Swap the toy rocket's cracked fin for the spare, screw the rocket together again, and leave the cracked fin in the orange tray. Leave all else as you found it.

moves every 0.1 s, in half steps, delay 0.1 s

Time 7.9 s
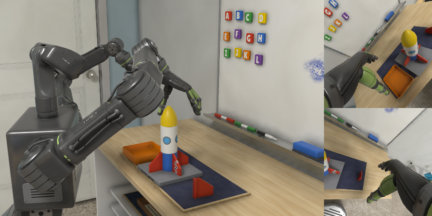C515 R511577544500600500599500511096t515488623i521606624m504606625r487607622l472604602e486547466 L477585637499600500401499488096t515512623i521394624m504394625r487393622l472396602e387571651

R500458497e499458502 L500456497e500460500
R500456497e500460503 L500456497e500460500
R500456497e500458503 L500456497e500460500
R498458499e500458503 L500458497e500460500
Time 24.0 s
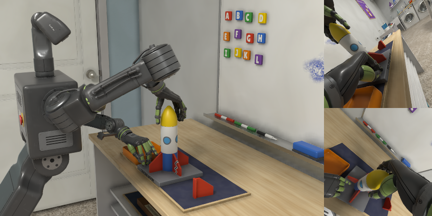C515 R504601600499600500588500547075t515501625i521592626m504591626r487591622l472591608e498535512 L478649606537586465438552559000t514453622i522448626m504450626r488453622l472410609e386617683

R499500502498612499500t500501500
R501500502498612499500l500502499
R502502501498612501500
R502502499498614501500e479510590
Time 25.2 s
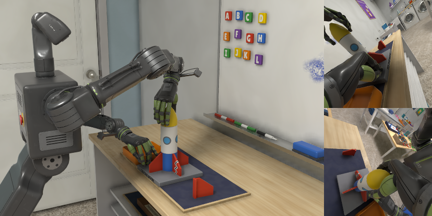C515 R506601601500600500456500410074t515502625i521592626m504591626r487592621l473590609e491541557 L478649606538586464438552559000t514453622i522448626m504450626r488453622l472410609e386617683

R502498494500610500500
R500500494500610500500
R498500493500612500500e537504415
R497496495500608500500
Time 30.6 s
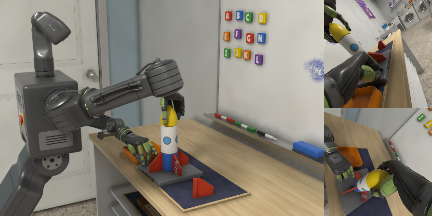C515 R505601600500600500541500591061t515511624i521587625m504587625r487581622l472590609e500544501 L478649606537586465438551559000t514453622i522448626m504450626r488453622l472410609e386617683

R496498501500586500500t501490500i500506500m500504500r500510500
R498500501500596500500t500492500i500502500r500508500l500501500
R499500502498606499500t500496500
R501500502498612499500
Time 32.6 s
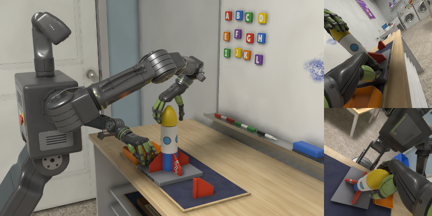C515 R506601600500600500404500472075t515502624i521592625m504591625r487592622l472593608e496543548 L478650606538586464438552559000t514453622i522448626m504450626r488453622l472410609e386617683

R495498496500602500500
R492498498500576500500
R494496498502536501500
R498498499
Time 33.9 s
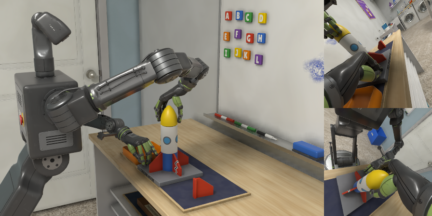C515 R505600600500600500405500532062t515509624i521586625m503585626r487585622l472582609e500540529 L478650606538586465438552559000t514453622i522448626m504450626r488453622l472410609e386617683

R504500499501416498500t499500500r500496500l500498500
R504500499500400500500t500505500i500496500m501498499l500502500
R502500501500390500500t500510499i500492500m501495499
R502500501500388500500t501514499i500490500m501494499r500499500e471502575
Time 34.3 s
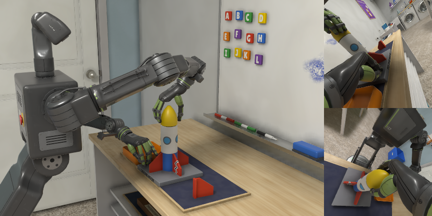C515 R506600600500600500406500467060t515512624i521587625m503587625r487581622l472580609e499545544 L478650606538586464438552559000t514453622i522448626m504450626r488453622l472410609e386617683

R500500500500388500500e460476561
R500500500501388498500t501513499i500490500m500493500r500498500e462462543
R500500500501388498500r500499500
R500500500502388501500
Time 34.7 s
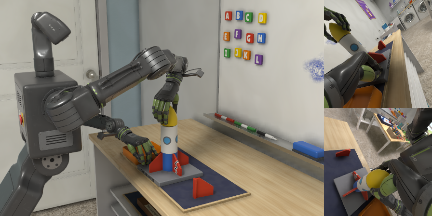C515 R505600601500600500461500408058t515513624i521586625m503586625r487579622l472581609e492542556 L478650606538586464438552559000t514453622i522448626m503450626r488453622l472410609e386617683

R498500499502388501500m501493499e488462484
R498500499502388501500
R498500499502388501500
R498500499502390501500
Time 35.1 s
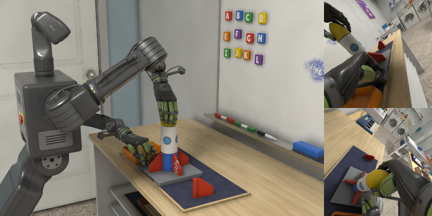C515 R505600601500600500543500410058t514513624i521586625m503586625r487579622l472581609e489534553 L478650606538586465438552559000t514453622i522448626m503450626r488453622l472410609e386617683

R499500498502390501500e510472432
R499500498502388501500
R497500497502388501500
R497498497502390501500
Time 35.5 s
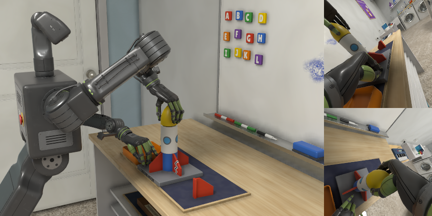C515 R505600600500600500596500471058t514512624i521586625m503586625r487579622l472581609e491529539 L478650606538586465438552559000t514453622i522448626m503450626r488453622l472410609e386617683

R499498496502388501500e523518392
R497500495501390502500
R497498495500396500500
R499500496500400500500
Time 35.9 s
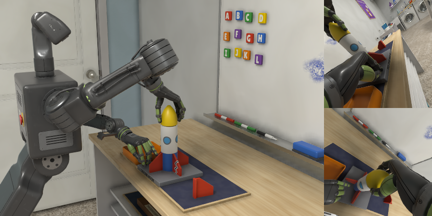C515 R504600600500600500586500550058t515513625i521586625m504586625r487579622l472581609e497532517 L478650606538586465438552559000t514453622i522448626m503450626r488453622l472410609e386617683

R501500498501408502500
R500500500501416502500e508538454
R500498500500432500500
R500498500500464500500
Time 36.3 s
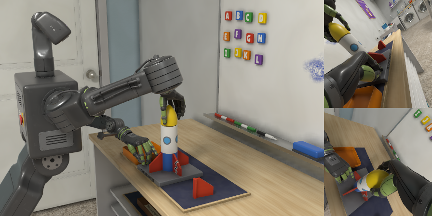C515 R505600600500600500537500593058t515512625i521586626m504585625r487579622l472581609e499542502 L478649606537586465438551559000t514453622i522448626m503450626r488453622l472410609e386617684

hold
R499498502500498500500
hold
hold
Rt501509499i500495500m500497500
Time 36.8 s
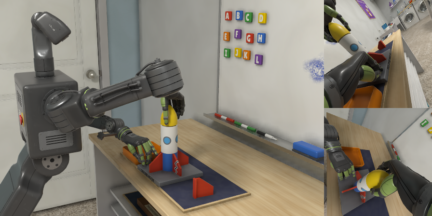C515 R505600600500600500527500596058t515512625i521585626m504585625r487579622l472581609e500544501 L478649606537586465438551559000t514453622i522448626m503450626r488453622l472410609e386617683

R498500499499506502500t500502500i500499500m500499500
R499500498499530502500t500498500i500502500m500502500r500502500l500502500
R497498497498554499500t500497500i500504500m500504500r500504500l500504500
R497500497498574499500t501491500i500508500m500508500r500511500l500507500e492464533
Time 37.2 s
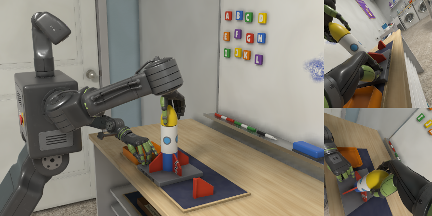C515 R505600600500600500541500591061t514510625i521587626m504587625r487580622l472582609e499543501 L478649606537586465438551559000t514453622i522448626m503450626r488453622l472410609e386617683

R498500499500586500500r500511500l500510499
R498498501500594500500t500494500i500502500m500502500
R499498504500604500500
R501498504498610499500i500498500
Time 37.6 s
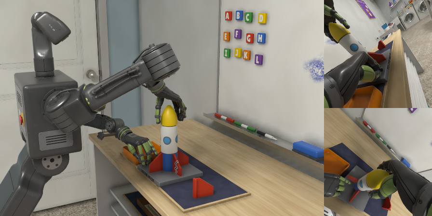C515 R504600600500600500588500547075t515502625i521593626m503592625r487591622l472593608e498535512 L478650606538586465438551559000t514453622i522448626m503450626r488453622l472410609e386617683

R501500502498612499500t500501500
R501500502498614499500t500501500e473484607
R500500500498614501500
R500498500499612502500
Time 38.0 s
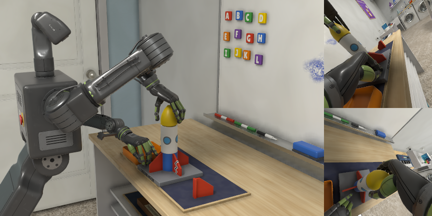C515 R505600601500600500594500466074t515502625i521591626m504591625r487592622l472593608e493530535 L478650606538586465438552559000t514453622i522448626m503450626r488453622l472410609e386617683

R502500499500612500500
R502500499498612499500
R502500499498612499500e492530554
R503500497500610500500
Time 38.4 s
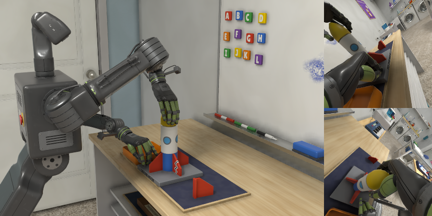C515 R505600601500600500537500407074t515502625i521591626m504591625r487592622l472593608e490534551 L478650606538586465438552559000t514453622i522448626m503450626r488453622l472410609e386617683

R504500495500610500500
R504500495500610500500e507528512
R504498495500610500500
R501498496500610500500
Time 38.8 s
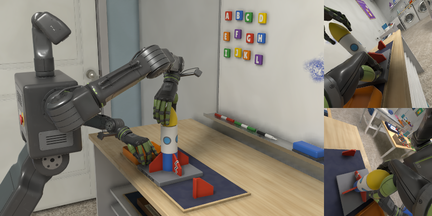C515 R506600601500600500456500410074t515502625i521591626m504591625r487592622l472593608e491541557 L478650606538586464438552559000t514453622i522448626m503450626r488453622l472410609e386617683

R502500494500612500500
R500498494500612500500
R500498494500612500500e532498416
R497498495500608500500
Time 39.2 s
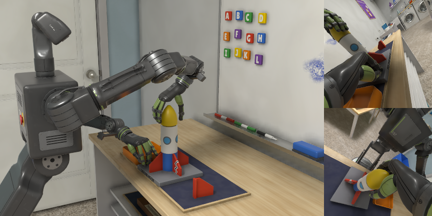C515 R506600600500600500404500472074t515502625i521591626m504591625r487592622l472593608e496543548 L478650606538586464438552559000t514453622i522448626m503450626r488453622l472410609e386617683

R495498496500600500500
R493496496500574500500
R495498496501536498500
hold
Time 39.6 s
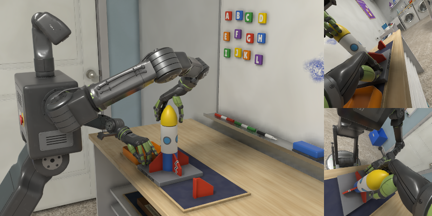C515 R505600600499600499406500535074t515502625i521591626m504591625r487592622l472593608e500540530 L478650606538586465438552559000t514453622i522448626m503450626r488453622l472410609e386617684

hold
R500498500
Rt500504500i500496500m500495500r500496500l500496501
hold
Rt500504500i500496500m500495500r500496500l500493501
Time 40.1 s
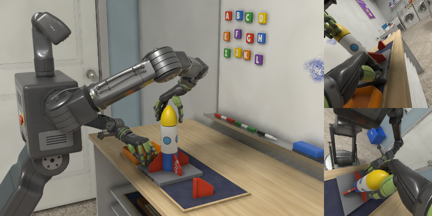C515 R505600600500600500407500536072t515503625i521591626m504591625r487591622l472592608e499539529 L478650606538586465438552559000t514453622i522448626m503450626r488453622l472410609e386617683

R499498498500498500500t500504500i500496500m500495500r500495500l500494500
R501498498500484500500t500504500i500496500m500495500r500495500l500494500
R502500499502458501500t500504500i500496500m500495500r500495500l500495500
R505500497500428500500t500504500i500501500m501500500r500495500l500494500
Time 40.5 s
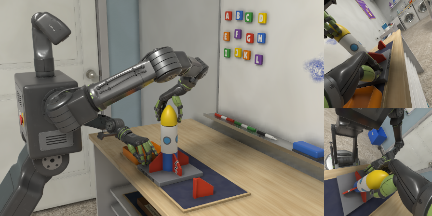C515 R505600600500600500405500531062t515508625i521586626m503585626r487585622l472584609e500540530 L478650606538586465438552559000t514453622i522448626m503450626r488453622l472410609e386617683

R505500497500406500500t500499500m501499500l500498500
R504500499500394500500t500504500i500497500m501497499l500501500
R502500501500388500500t500510499i500493500m500494499
R500500500500388500500t501514499i500490500m500493499e464488569
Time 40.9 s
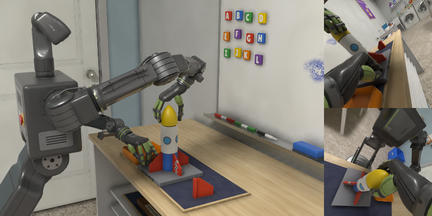C515 R506600600500600500406500467062t515510625i521588625m504586626r487580622l472580609e498545546 L478650606538586464438552559000t514453622i522448626m503450626r488453622l472410609e386617683

R500500500500388500500e459466552
R500498500501388498500t500513499i500490500m501492499r500498500l500499500
R500498500501388498500
R498500499502388501500e484464491
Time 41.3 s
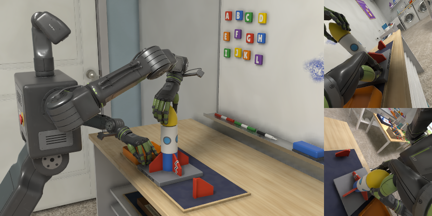C515 R505600601500600500461500408058t515513624i521586625m503585625r487579622l472581609e491541557 L478650606538586464438552559000t514453622i522448626m503450626r488453622l472410609e386617683

R498500499502388501500
R499498498502388501500
R499498498502390501500
R497498497502390501500e508468440
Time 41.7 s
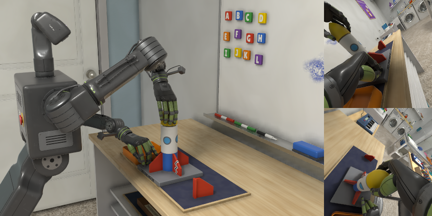C515 R505600601500600500543500410058t515512625i521586626m503585625r487578622l472580609e489533552 L478650606538586465438552559000t514453622i522448626m503450626r488453622l472410609e386617683

R497498497502388501500
R497498497502388501500
R497498497502390501500
R497498495500390500500e521510398
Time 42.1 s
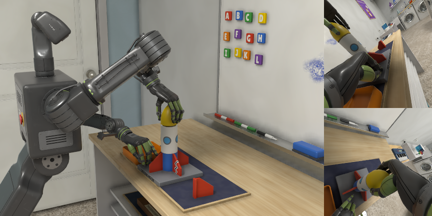C515 R505600600500600500596500471058t515512625i522586626m504585625r487578622l472580609e492528536 L478650606538586465438552559000t514453622i522448626m503450626r488453622l472410609e386617683

R497498495500388500500
R497498495502392501500
R497498495501398502500
R499498496499404502500e511542424
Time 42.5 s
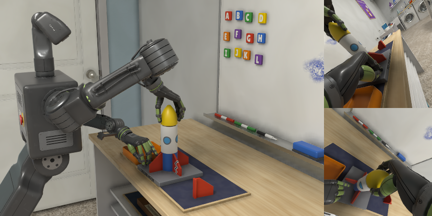C515 R504600600500600500586500551058t515512625i522586626m504585625r487578622l472580609e497534514 L478650606537586465438552559000t514453622i522448626m503450626r488453622l472410609e386617683

R501498498499412502500
R500498500501422502500
R500498500502448501500
Rt502514498i499492499
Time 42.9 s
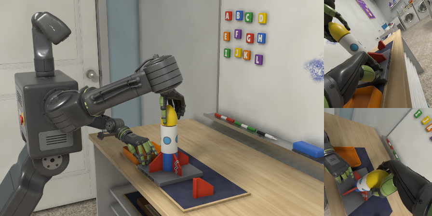C515 R504600600500600500536500593058t515512625i522586626m504585625r487578622l472580609e499543501 L478650606537586465438552559000t514453622i522448626m503450626r488453622l472410609e386617683

R500498500500496500500
hold
hold
Rt501512499i499493500m501495500
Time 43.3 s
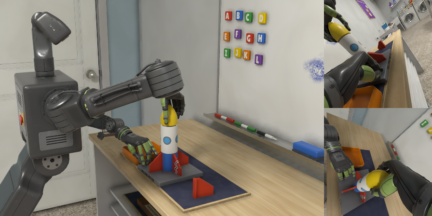C515 R505600600500600500527499596058t516512624i521585625m504584625r487578622l472580609e500545501 L478650606537586465438552559000t514453622i522448626m503450626r488453622l472410609e386617683

R498498499499506502500t500505500i500497500m500498500
R499498498499530502500t500499500i500501500m500501500r500501500l500501500
R497498497498558499500t500497500i500503500m500503500r500503500l500503500
R497498497498576499500t500495500i500505500m500504500r500505500l500505500
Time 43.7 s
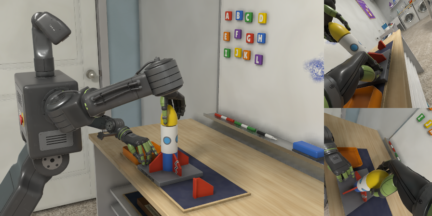C515 R505600600499600500542500591061t515510624i522587625m504586626r487578622l472581609e500543501 L478650606537586465438552559000t514453622i522448626m503450626r488453622l472410609e386617683

R496500499500586500500t500491500i499507500m500507500r500513500l500512498
R498500501500594500500t500493500m500507500
R499500502500606500500i500501500m500502500l500507499
R501498504498614499500t500499500i500498500
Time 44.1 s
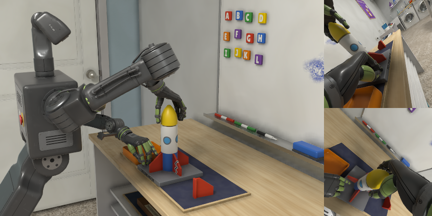C515 R504600600500600500589500546076t515503625i521594625m504593626r487591622l472592607e497535512 L478650606538586465438552559000t514453622i522448626m503450626r488453622l472410609e386617683

R501500504498616499500e474472618
R501500502498618499500
R502498501500618500500
R500500500499616502500
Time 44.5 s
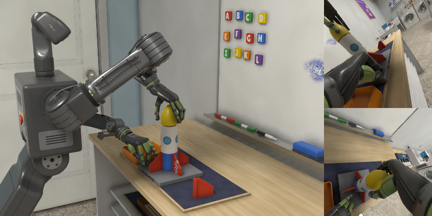C515 R505600601500600500592500462074t515502625i521592625m504592626r487592622l472593608e493529536 L478650606538586465438552559000t514453622i522448626m503450626r488453622l472410609e386617683

R502500501498616501500e483524576
R502500499498616499500
R502500499500616500500
R503500497500616500500
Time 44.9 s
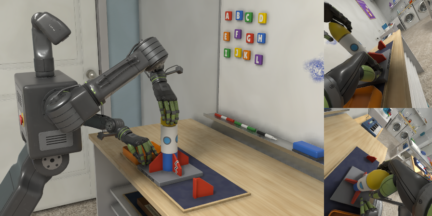C515 R505600601500600500530500405074t515502625i521592625m504592626r487592622l472593608e490534552 L478650606538586464438552559000t514453622i522448626m503450626r488453622l472410609e386617683

R504500493500616500500e506530521
R502498492500612500500e508520507
R500496494500604500500e519520485
R498498493500580500500
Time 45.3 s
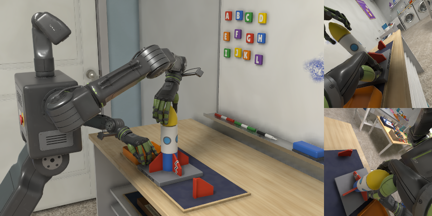C515 R506600601500600500448500414074t515502625i521592625m504592626r487592622l472593608e491541557 L478650606538586464438552559000t514453622i522448626m503450626r488453622l472410609e386617683

R498500493500542500500
hold
R499498498500500500500
R501498498
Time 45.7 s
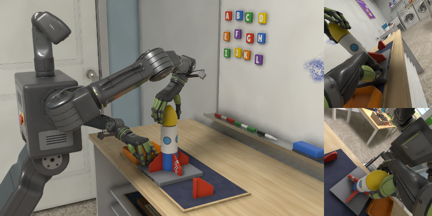C515 R505600600500600500427500432074t515502625i521592625m504592626r487592622l472593608e494543553 L478650606538586465438552559000t514453622i522448626m503450626r488453622l472410609e386617683

hold
Rt500504500i500494500m500495500r500496500l501495501
R498498501
R498498501500498500500t500504500i500494500m500495500r500496500l500495501
Rt500504500i500494500m500495500r500496500l500494500
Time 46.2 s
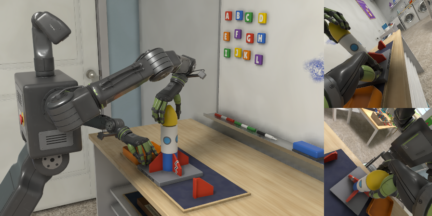C515 R505600600500600500427500432068t515505625i521587625m504588626r487589622l473589609e494543554 L478650606538586465438552559000t514453622i522448626m503450626r488453622l472410609e386617683

R501500498500486500500t500504500i500495500m500495500r500495500l500494500
R502500501500458500500t500504500i500499500m500495500r500495500l500495500
R501498502502430501500t500504500m500500499r500495500l500494500e478484523
R501498502502404499500t500504500r500495500l500494500
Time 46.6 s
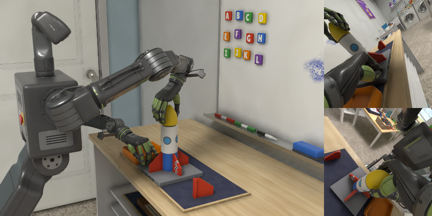C515 R505600600500600500437500422060t515509625i521585625m504584626r487584622l473582609e493543555 L478650606538586465438552559000t514453622i522448626m503450626r488453622l472410609e386617683

R501498502502388499500t500504500i500499500r500495500l500495500
R499498502500382500500t500504500i500499500m501500500r500495500l500495500
R500498500500382500500t500499500r500495500l500495500e492458470
R499496498502384501500t500504499i500495500m500498500r500503500l500507500
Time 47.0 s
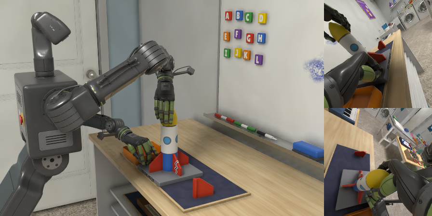C515 R505600601500600500510500400060t515512625i520588625m504587625r487578622l473576609e489536556 L478650606538586465438552559000t514453622i522448626m503450626r488453622l472410609e386617683

R499496498502382501500t501510499i500492500m500496500
R499496498502382499500t502515498i500491500m500495499
R499496498502384499500t502514499e514478414
R497496495502384501500t502515498i500490500m501494499r500498499l500499500
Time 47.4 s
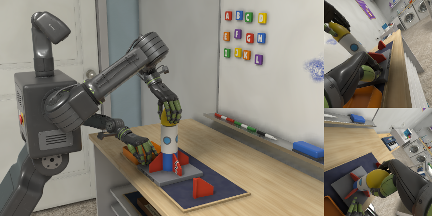C515 R505600601500600500583500444058t514513624i520587625m503586625r487580622l472582609e491529543 L478650606538586465438552559000t514453622i522448626m503450626r488453622l472410609e386617683

R497496495502384501500l500499500
R499496496502386501500e526522387
R499498496500388500500r500499500
R499498496500396500500
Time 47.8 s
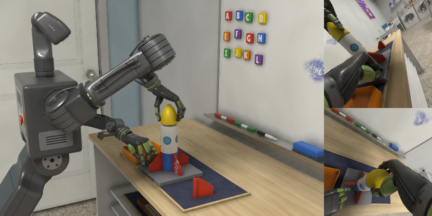C515 R504600600500600500596500527057t515513624i521586625m504586625r487579621l472581609e495530521 L478650606538586465438552559000t514453622i522448626m503450626r488453622l472410609e386617683

R502498494500402500500
R501498496502410501500
R502496501502418501500e509540459
R502496501502438501500
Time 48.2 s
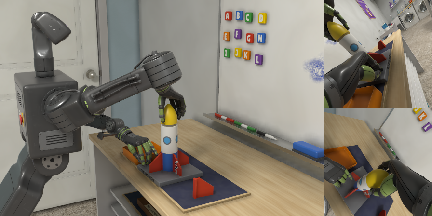C515 R504600599500600500553501585057t515513624i521586625m504586625r487578621l472581609e499541503 L478650606538586465438552559000t514453622i522448626m503450626r488453622l472410609e386617683

hold
R500498500501492498500
hold
hold
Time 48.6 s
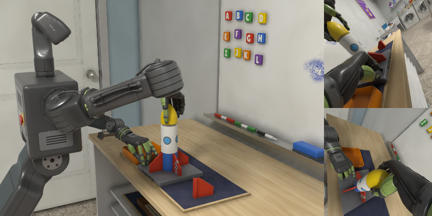C515 R505599600500600500528500596057t515513624i521586625m504586625r487578621l472581609e500545500 L478650606537586465438551559000t514453622i522448626m503450626r488453622l472410609e386617684

hold
R498486499 L495492503t501504502i499504499m500499500r499496501l500499500
R498474499 L489468507t501523505i500485503m499486502r498482504l500496498
R498462499 L474438523t501543504i500463502m499463502r497458502l501496498
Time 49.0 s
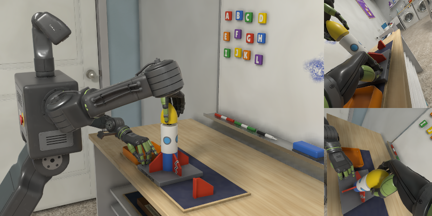C515 R505598600500600500528500596057t515513624i521586625m504585625r487578621l472581609e500544500 L477648607536586465437550560000t514456623i522449626m503449626r487451622l472410609e386617684

R501460496500502500500t502515499m500495500 L458418535501500502500t501545500i500456499m501456499r498455499
R521476487500510500500 L461404532506496508500i498469497
R546500474500522500500e495498484 L473396521510492514500i499484496m501484497r501486497
R568532462500530500500 L489390507515488519500t500505499r502495498l499493497
